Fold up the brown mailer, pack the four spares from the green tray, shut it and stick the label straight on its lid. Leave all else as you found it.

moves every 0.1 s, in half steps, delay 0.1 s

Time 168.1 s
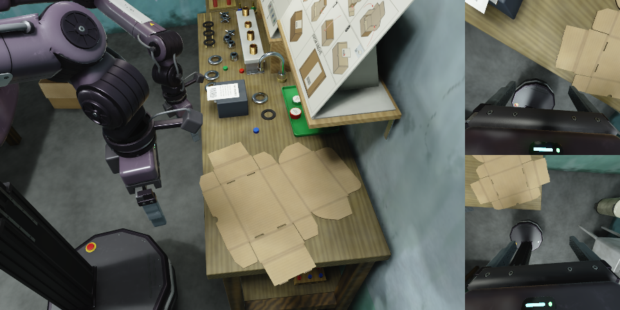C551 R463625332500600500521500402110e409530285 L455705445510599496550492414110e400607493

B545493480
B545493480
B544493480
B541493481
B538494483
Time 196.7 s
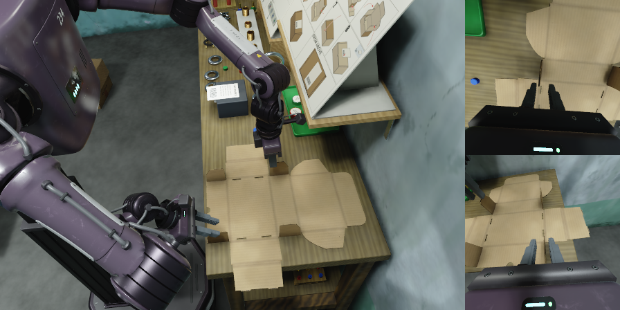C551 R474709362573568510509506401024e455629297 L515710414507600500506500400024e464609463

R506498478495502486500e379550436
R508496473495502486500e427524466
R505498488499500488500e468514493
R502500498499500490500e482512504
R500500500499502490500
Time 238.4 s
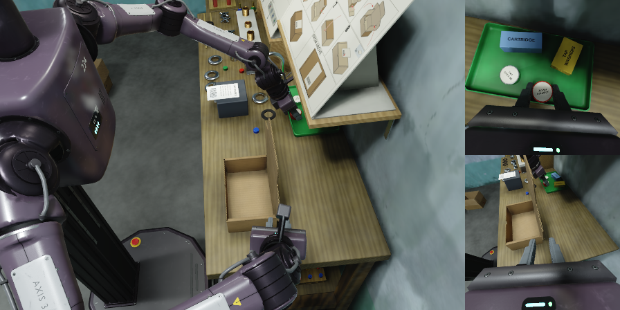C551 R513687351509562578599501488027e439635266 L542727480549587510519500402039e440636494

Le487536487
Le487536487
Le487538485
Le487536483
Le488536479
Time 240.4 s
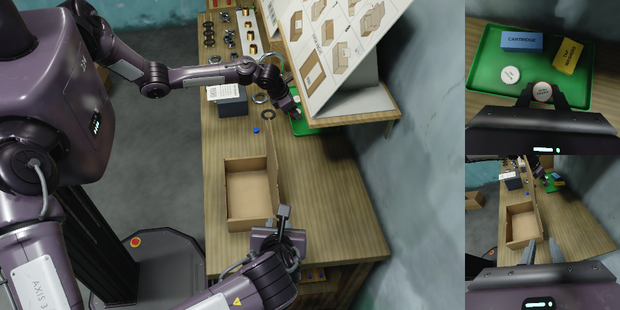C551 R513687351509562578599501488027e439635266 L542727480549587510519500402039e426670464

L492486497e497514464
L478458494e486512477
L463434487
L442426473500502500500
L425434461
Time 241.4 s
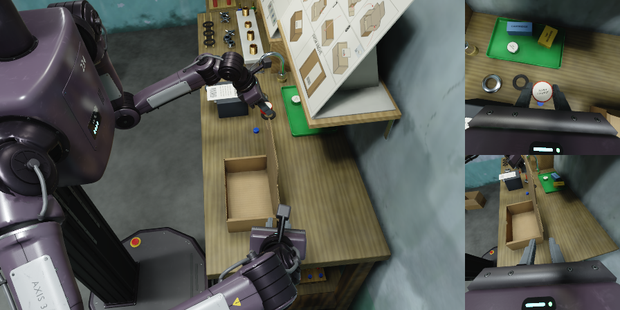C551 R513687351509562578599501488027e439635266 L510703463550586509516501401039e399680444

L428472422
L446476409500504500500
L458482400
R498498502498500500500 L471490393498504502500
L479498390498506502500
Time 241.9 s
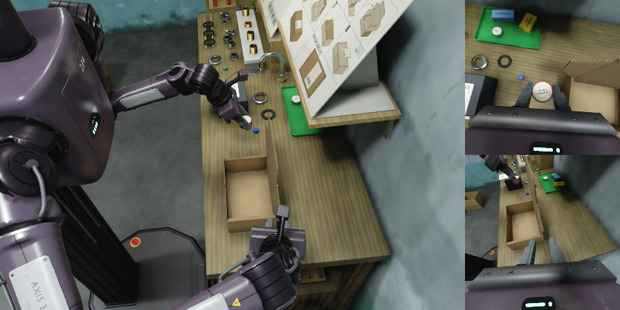C551 R513687351509563577599500488027e439635266 L496696437550586507513500401039e387678455

L485502388
L489506389498504500500
L493508389498504500500
L495510389500504500500
L497510389500504500500
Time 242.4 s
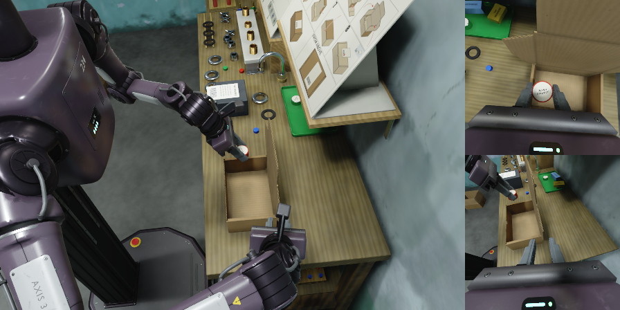C551 R513687351509563577599500488027e439634266 L494698407550587506510501400039e408674468

L497516389498504500500
L497528395498504500500
L499548414500504500500
L503578444500504500500
L504594472498504500500
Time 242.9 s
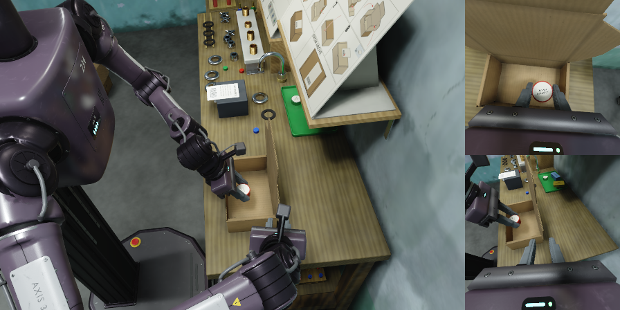C551 R513687351509563577599500488027e439634266 L494707383550586504507501400039e425672461

L505594492
R498498504 L504578502
L501548506
L500522504500500500510e508496499
L498506502500500500508e506498499
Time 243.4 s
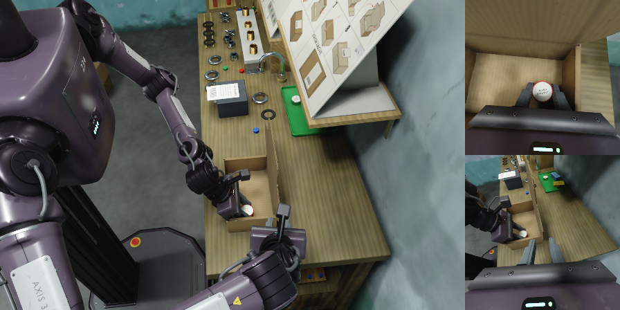C551 R513687351509563577599500488027e439634266 L496727381550586503506500400040e431669461

Le502500498
hold
hold
hold
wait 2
L496456502
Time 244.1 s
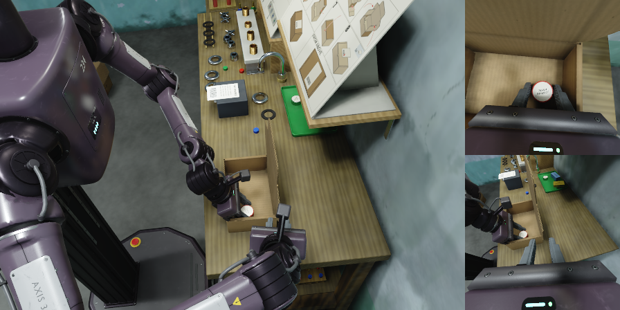C551 R513687351509563577599500488027e439634266 L496727381550587503506500400047e432669461

L492414503
L489400517
L489406535500500500508
L492430566500498500500
L496458592502494500500
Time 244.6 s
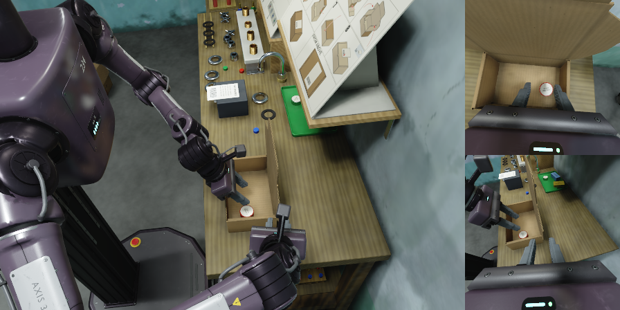C551 R513687351509563577599500488027e439634266 L494705386550587502506499400047e424672461

L499478608502492498500
L499486610500492498500
L499490608500494498500
L499490606500494498500
L503492607500492498500
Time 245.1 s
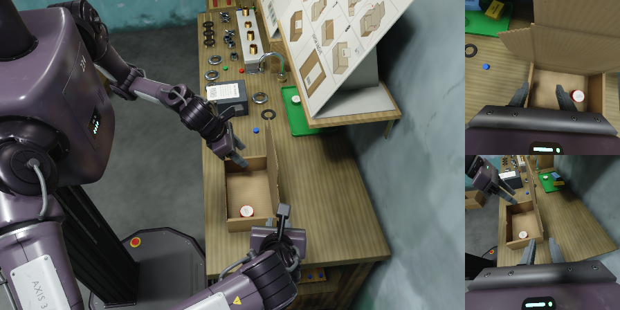C551 R513687351509563577599500488027e439634266 L494700418550586506512500401055e399674470

L507496609502492498500
L513500607502494500500
L519504608500492500500
L527510605500492498500
L536514601502492498500e526512458
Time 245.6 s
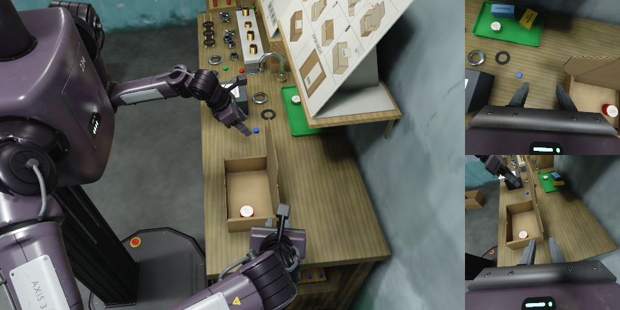C551 R513687351509563577599500488027e439635266 L498701447550586510519500402055e386678455

L548518596500492498500e550510480
L557522589500492498500e560506501
L563524582500494498500e565500520
L568524578500494498500e567494534
L570524576500492498500e569486540
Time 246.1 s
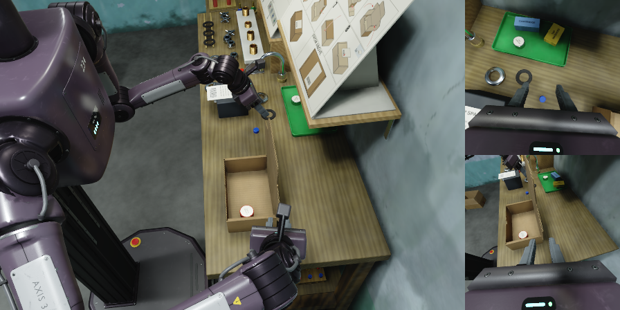C551 R513687351509563577599500488027e439635266 L513707469550585513524500403055e397679453

L572526574502492498500
L572526572502494498500
L570524572500494498500
L563522566500492498500
L550518552
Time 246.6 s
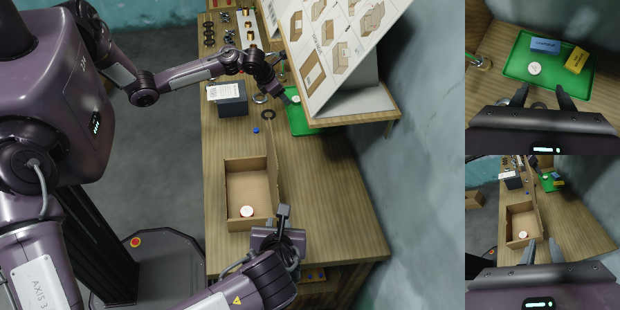C551 R513687352509563577599500488027e439634266 L534715491550585516531500405055e419673465

L526508530502496500500
L505500508
hold
hold
hold
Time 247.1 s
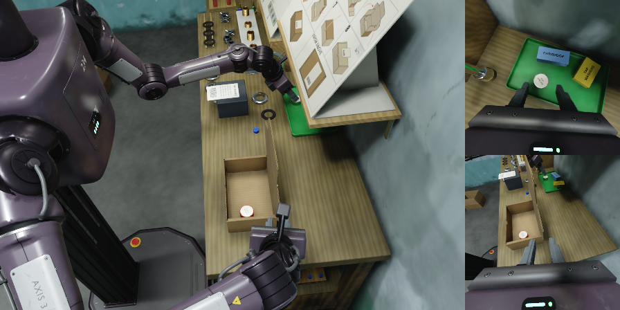C551 R513687351509563577599500488027e439634266 L538716495550585518533501406055e423671467

hold
L500500500
hold
hold
L498498500
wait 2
L511522507
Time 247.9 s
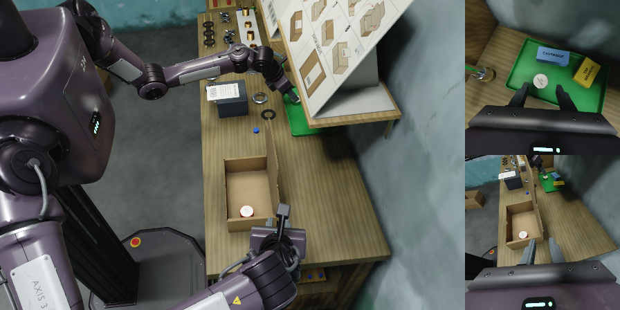C551 R513687352509563577599500488027e439634266 L538716495550585518533501406055e423671467

L523546512
L527548512
L525536510
L513518507
L502504502
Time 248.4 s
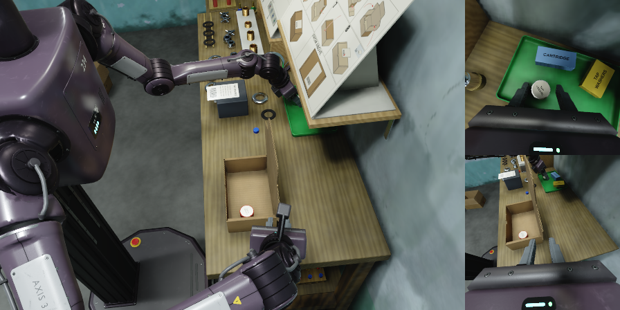C551 R514687352509563577599501488027e439634266 L545727498549585518533501406055e430667468

hold
L496498498498500498497
L496498500498500500496
L498498500500500500500
hold
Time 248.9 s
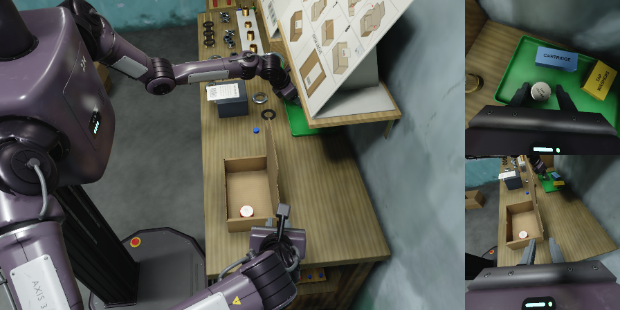C551 R513687351509563577599500488027e439634266 L545727498550585517533500406055e430667468

hold
L498498500500500500497
hold
L498498500500500500497
hold
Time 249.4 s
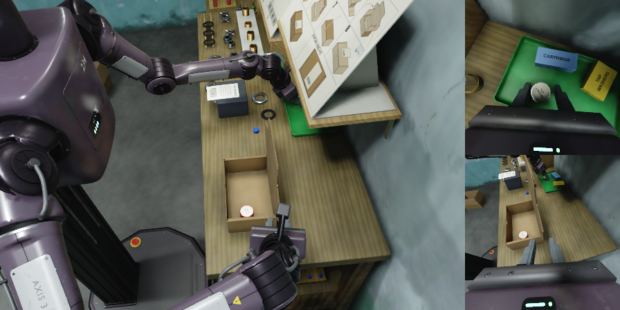C551 R513687352509563577599500488027e439634266 L545727498550585518533500406048e430667468

L498498500500500500497
hold
L496498500500500500497
hold
L498498502500500500497
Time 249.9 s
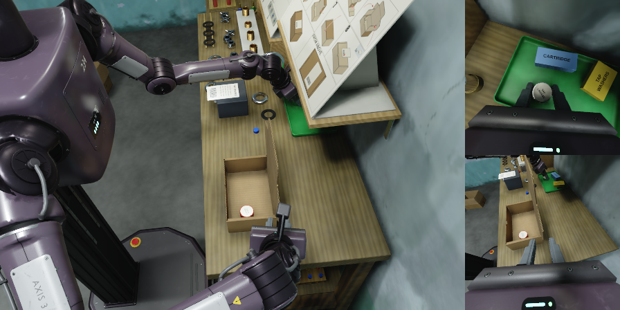C551 R513687352509563577599500488027e439634266 L545727498550585518533500406039e430667468

hold
L498498500
hold
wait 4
L496496500
hold
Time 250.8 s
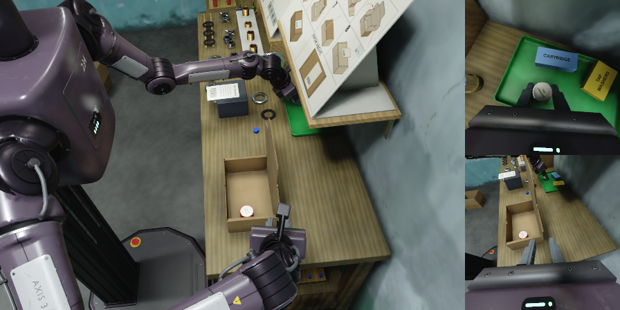C551 R513687352509563577599500488027e439634266 L545727498550585518533500406038e430667468

hold
hold
L486468495
L471440484
L453430466500504500500
L438436449500506500500
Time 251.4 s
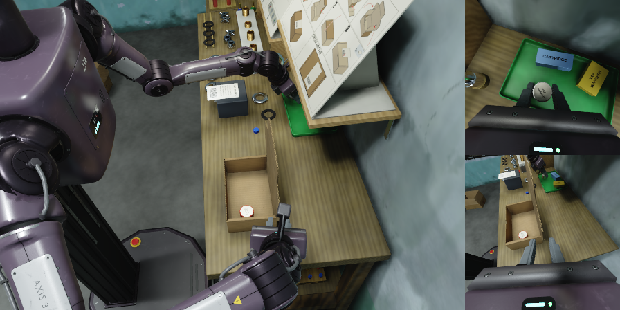C551 R513687352509563577599501488027e439634266 L541718495550585518533500405038e423671466

L429450438500506500500
L424464429500506500500
L422470425500506502500
L422472425498506502500
L422474427498508500500
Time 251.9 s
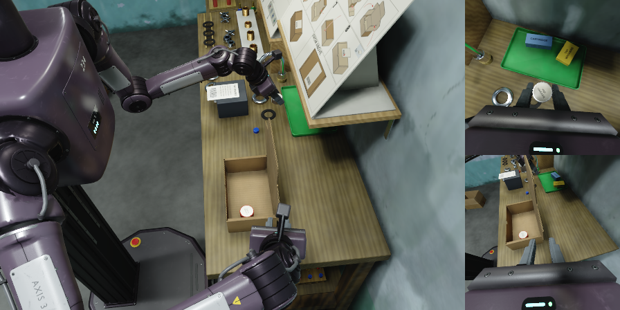C551 R513687351509563577599500488027e439634266 L523707479551585515528501404038e408677458

L424474425500508500500
L429474420500506502500
L433476414500506502500
L444480409498508502500
L456484404498508500500
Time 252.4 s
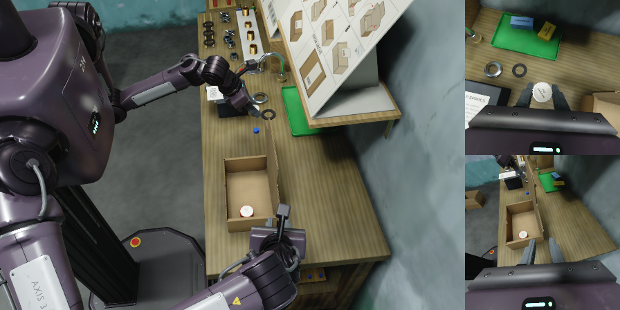C551 R513687351509563577599500488027e439634266 L503699457551585512522501402038e390679451

L467488397500508500500
L473494395500508502500
L479500392498506502500
L485504390498506500500
L489508391500508500500
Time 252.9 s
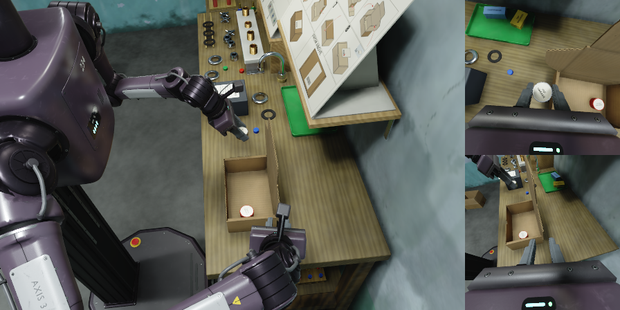C551 R513687351509563577599500488027e439635267 L494697426551585508515500401038e396673471

L493514393500508502500
L497526395498508500500
L498542403498508500500
L500568434498508500500
L503590460498506500500
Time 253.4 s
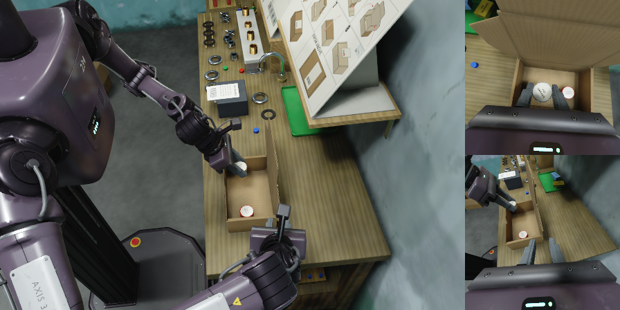C551 R513687351509563577599500488027e439634266 L493705398552585505508500400038e419670471

L505596486
L504586500e536482507
L504558504e524490502
L502530502500502500508e510496499
Le500500496
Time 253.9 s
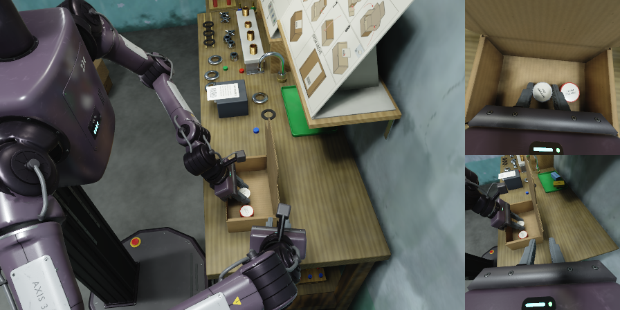C551 R513687351509563577599501488027e439635266 L494726395552585504506500400038e428666474

hold
hold
hold
hold
hold
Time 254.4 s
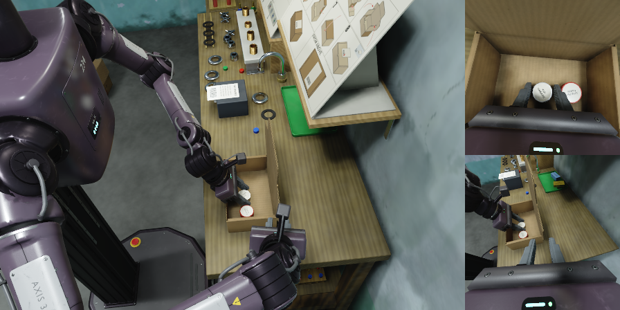C551 R513687351509563577599500488027e439634266 L494727395552586503506501400046e427666473

hold
hold
hold
L498500502
L498500504
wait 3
L496458500
L492414501
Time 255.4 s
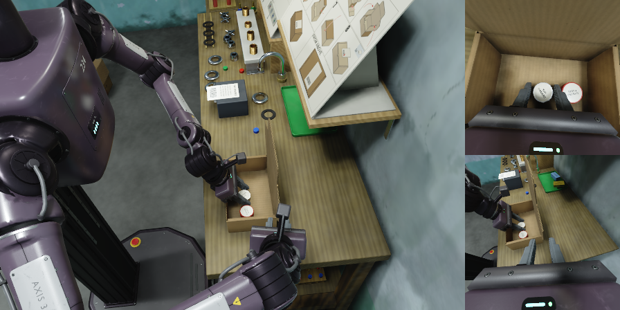C551 R513687351509563577599500488027e439634266 L494726395552586504506501400046e426666474

L489400515
L491406537500500500518
L494428568500502500500
L498454592500504498500
L501472604500506496500
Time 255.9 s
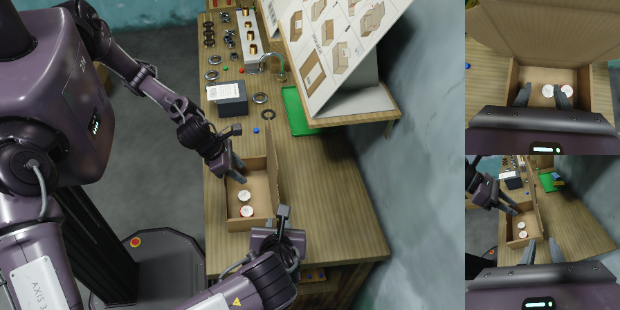C551 R513687351509563577599500488027e439634266 L493704403552586502505500400046e411672472

L505482609501506494500
L509490609501506494500e417514457
L513494609500506496500e440522427
L517502610500504496500e469522415
L523506610500504496500e502518428
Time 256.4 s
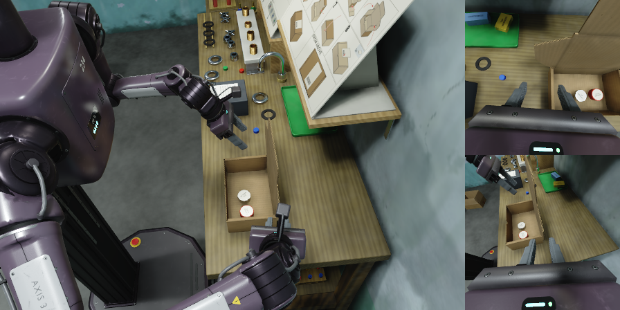C551 R513687351509563577599500488027e439635266 L495699435555583498498499400064e385677458

L533512605500504496500e535514461
L546516598500504496500e552506502
L561520585502504496500
L574522573500506496500
L583526561500506496500
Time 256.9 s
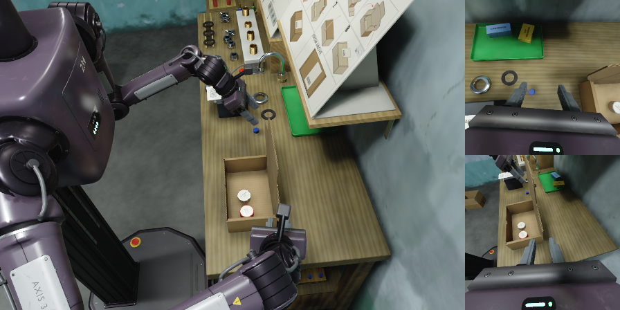C551 R513687352509563577599500488027e439635266 L509704460558581495492500400064e398678458

L590526552500504496500
L592528546500504496500
L593528538500504496500
L596528524502506496500
L597528512502506496500
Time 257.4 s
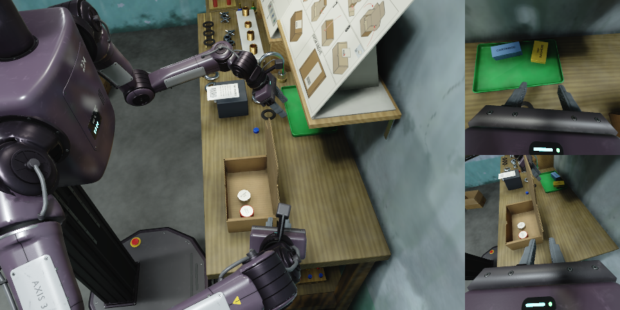C551 R513687351509563577599500488027e439635266 L532712472560580492487499401064e414674466

L586526501500504496500
L569520494501504494500
L539510493
L510502499
hold
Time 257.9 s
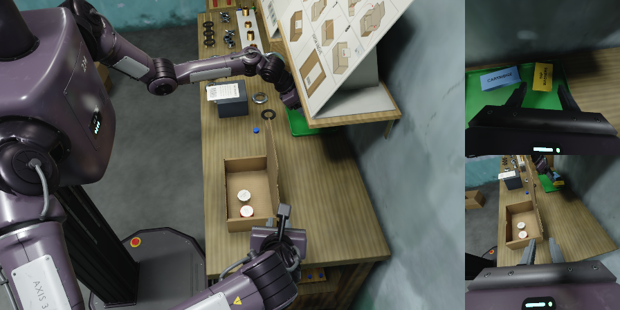C551 R514687351509563577599501488027e439634266 L553718473562578489483500402064e432667467

hold
hold
hold
L500500498
hold
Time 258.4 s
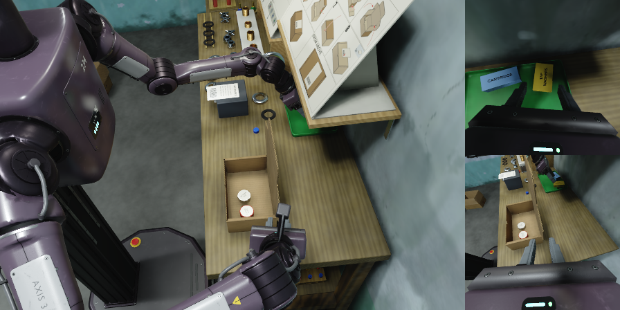C551 R513687351509563577599500488027e439634266 L553718473562578489483500401064e432667467

L498498498
hold
hold
hold
L525514494502502504500
L549528488501502508500
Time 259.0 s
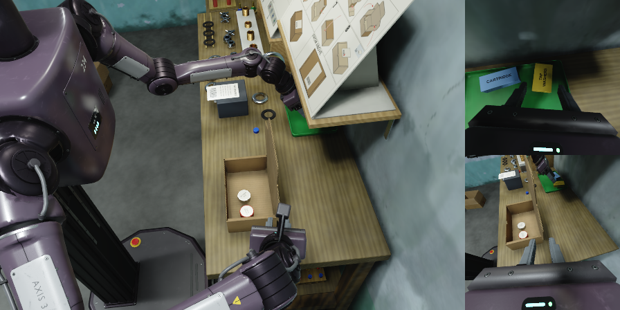C551 R513687351509563577599500488027e439634266 L553719473562578489483500401064e432667467

L547532488
L531532493
L512520497
hold
hold
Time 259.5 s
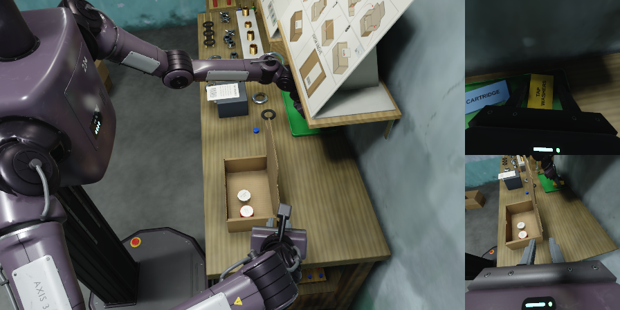C551 R514687351509563577599501488027e439634266 L563727470559580489482500402064e446658464

L496496502500502500497
L498498502500502500496
hold
L496498500
hold
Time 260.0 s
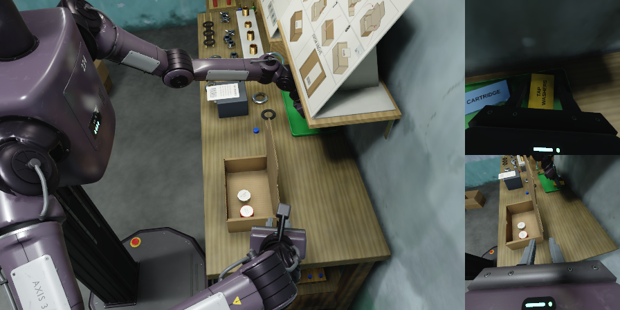C551 R513687351509563577599501488027e439634266 L563727470559580489481500402063e446658464

L496498500500500500497
hold
L498498500500500500497
hold
L496496500500500500497
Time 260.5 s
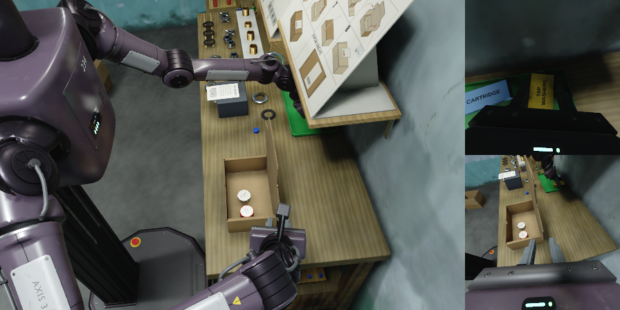C551 R513687351509563577599500488027e439634266 L563727470559580489481500402054e446658464

hold
L496498502500500500497
hold
L498498500500500498497
hold
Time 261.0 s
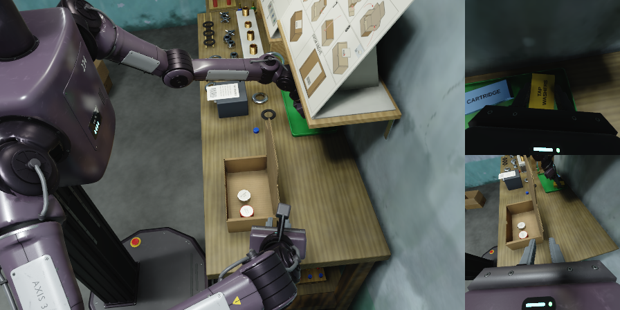C551 R513687351509563577599500488027e439634266 L563727470559580489481500402047e446658464

L496498500
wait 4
L494496501
hold
hold
hold
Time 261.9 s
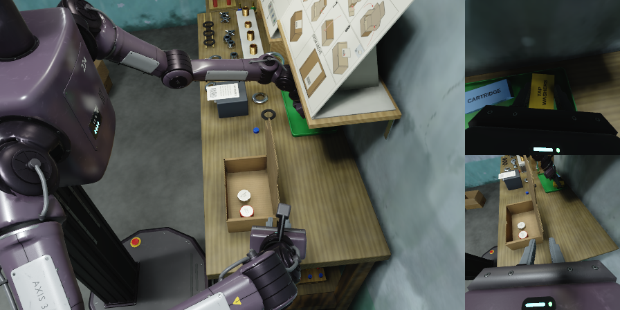C551 R513687351509563577599500488027e439634266 L563726470559580489481501402046e445658464

L484482501
L463466505500498500500
L435460513500496502500
L412460515500496502500
L403464512500496502500
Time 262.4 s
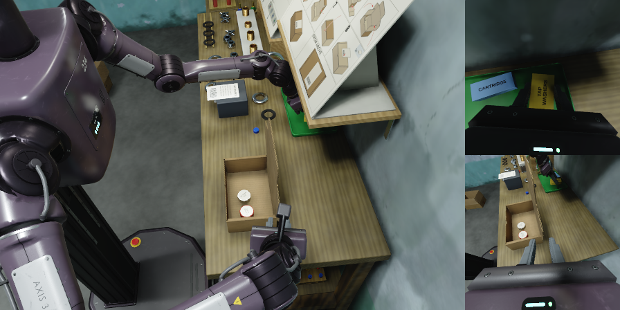C551 R513687351509563577599501488027e439634266 L553720472559580490483501401046e431667467

L402468502500494504500
L403468488500494504500
L406466476498494504500
L409462466498494504500e439524467
L411462460500494502500e443522459
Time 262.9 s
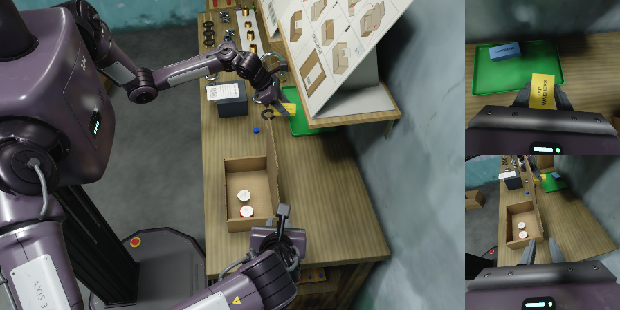C551 R513687352509563577599500488027e439634266 L526710470557582493489500401046e409676463

L411464456500496504500
L414464453500496504500
L423466443500494504500
L432472430500494504500
L445478417500494504500
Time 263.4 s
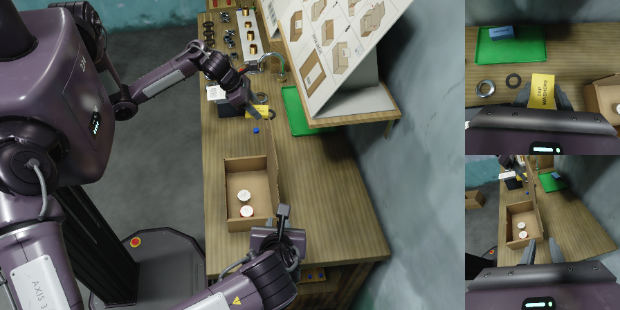C551 R513687351509563577599500488027e439635266 L505701458555583497493500400046e398679453

L460484406500494504500
L474488399498494502500
L483496398498496502500
L493506399498496504500
L503512400500496504500
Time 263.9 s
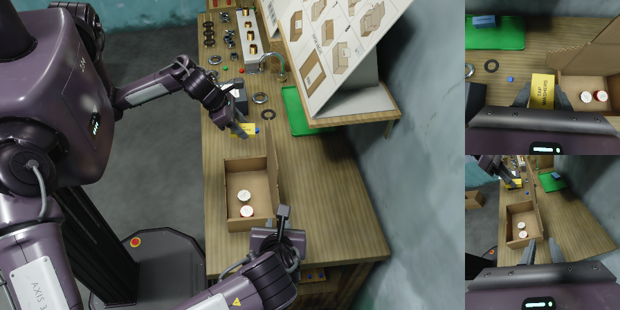C551 R513687351509563577599500488027e439635266 L495697429553585500499500400046e393678458

L512530405500496502500
L515552417498494502500
L515576447498494502500
L514590473500496502500
L513590493
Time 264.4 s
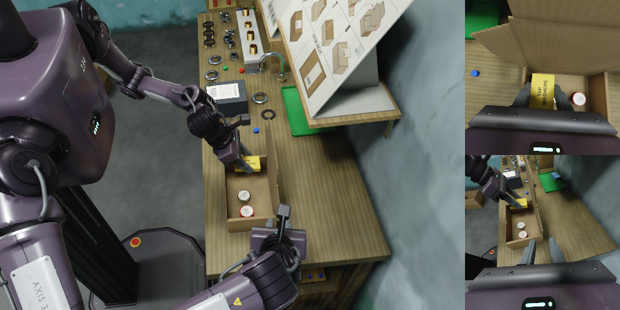C551 R513687351509563577599501488027e439635266 L499711408551586504506501400046e416669475

L510580499e544472524
L506554503e529482511
L504528502498500500508e514492503
L500510500
hold
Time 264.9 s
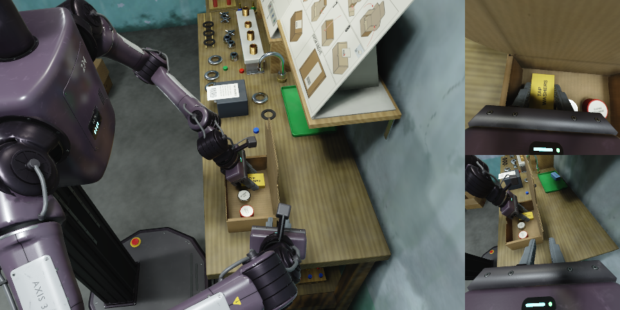C551 R513687351509563577599500488027e439634266 L501726408551586504506500400046e423664479

hold
hold
hold
hold
hold
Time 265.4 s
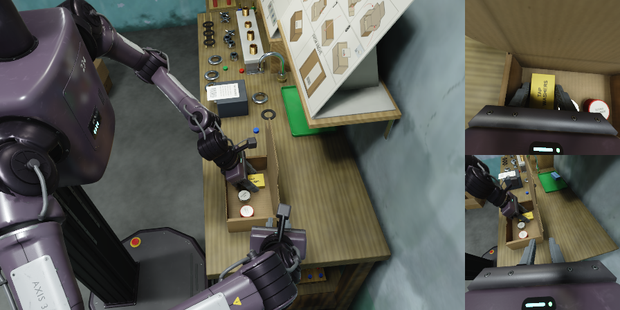C551 R513687351509563577599500488027e439635266 L501727408550586503506500400054e423665479

hold
hold
L500498502
hold
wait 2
L492458499
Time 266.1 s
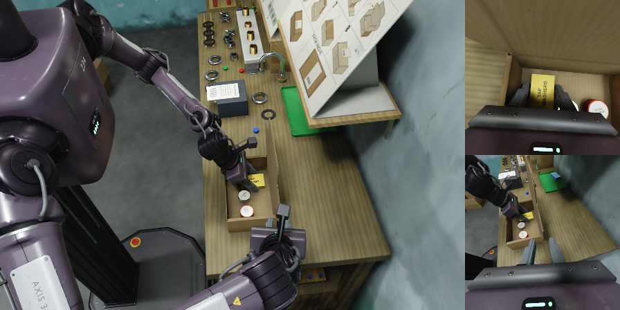C551 R513687351509563577599500488027e439634266 L501727408550586503506500400054e422665479

L486418501
L481402510
L480404528500500500540
L481424559500498498540
L481448587502496496540
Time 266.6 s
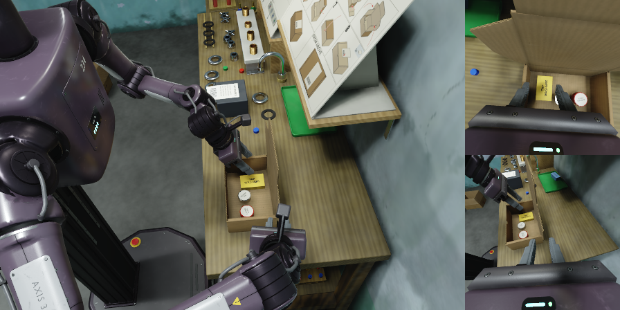C551 R513687351509563577599500488027e439634266 L497704414551586503506500400061e405674469

L487470603502494496540
L495486606500494496527
L505496607500494496500e464500497
L515502606502494496500
L525508603502494496500
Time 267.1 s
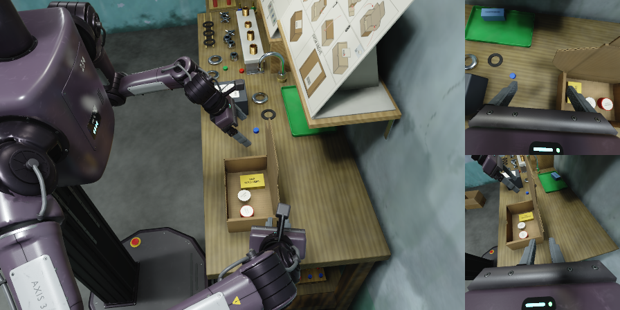C551 R513687351509563577599500488027e439635266 L497700443554584506511500401103e391675467

L536514597500494496500
L546516592500496496500
L557518587500496496500
L563520580503494494500
L570520574503494494500
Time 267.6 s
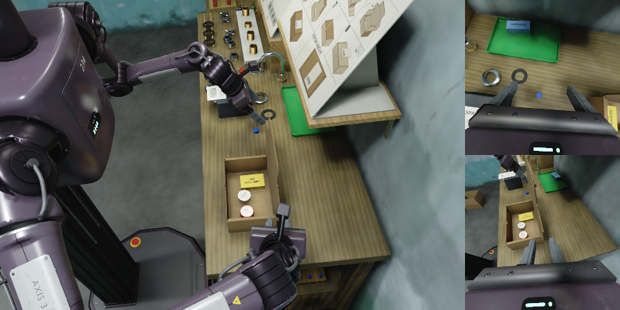C551 R513687352509563577599500488027e439635266 L512705467556582509516500401103e397671476

L572522570500494496500
L572522568500496496500
L575522565501496494500
L579524561501494494500
L584526553502494496500
